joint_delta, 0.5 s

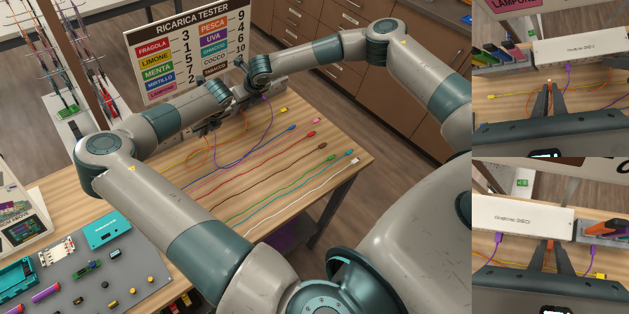R joints 87 25 -107 83 -112 61 -114, 771 -138 53, 38 0 -92, 1 -100 0, 25. L joints 89 21 -103 95 -116 72 -99, 710 60 98, 39 1 -92, 1 -100 0, 11. Torso joints 794. Base. Camera 89 361 876, 49 -35 -80, -57 -82 1

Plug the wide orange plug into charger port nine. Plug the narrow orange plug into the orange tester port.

R500504499511490499511496 L501501500503499501502489 B500500500
